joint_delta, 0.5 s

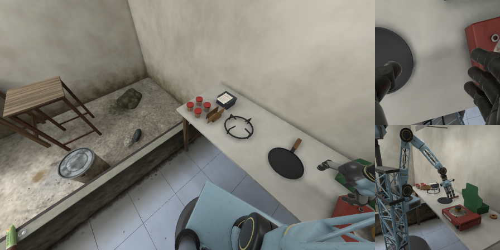R joints 3 4 -31 137 -3 22 95, 452 -279 158, 21 -21 -95, -60 -80 4, 105, tips 0 -69 177, 30 58 178, 0 59 179, -30 58 178. Torso joints 432. Base. Camera 4 240 757, 52 30 -80, 50 -87 0

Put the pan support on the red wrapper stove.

R347522558472386530794465t500517500i500478500m500479500r500478500 B500500500
